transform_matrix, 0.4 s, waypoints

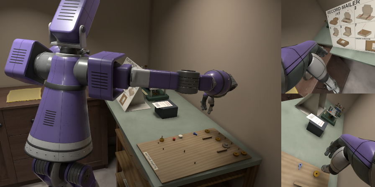R 392 -605 157, -1 0 -100, 83 56 -1, 30, tips 15 25 125, 24 69 125, 6 69 125, -10 40 66. L 495 174 245, 0 0 -100, -100 0 0, 96, tips 15 12 123, 21 -106 124, 4 -106 125, -13 -107 122. Base. Camera -805 -556 725, 89 25 -39, 29 -96 4
right matrix: -0.563 0.826 -0.011 0.392 0.826 0.563 0.002 -0.605 0.007 -0.008 -1.000 0.157; gripper: 0.030; thumb: 0.015 0.025 0.125; index: 0.024 0.069 0.125; middle: 0.006 0.069 0.125; ring: -0.010 0.040 0.066
left matrix: 0.000 -1.000 -0.001 0.495 -1.000 0.000 0.001 0.174 -0.001 0.001 -1.000 0.245; gripper: 0.096; thumb: 0.015 0.012 0.123; index: 0.021 -0.106 0.124; middle: 0.004 -0.106 0.125; ring: -0.013 -0.107 0.122
base: 0.000 0.000 0.000

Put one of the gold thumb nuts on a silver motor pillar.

right matrix: -0.563 0.826 -0.011 0.392 0.826 0.563 0.001 -0.605 0.007 -0.009 -1.000 0.157; thumb: 0.015 0.024 0.125; ring: -0.010 0.040 0.067
left matrix: -0.001 -1.000 0.000 0.496 -1.000 0.001 0.000 0.175 0.000 0.000 -1.000 0.245
base: -0.069 -0.055 -0.080
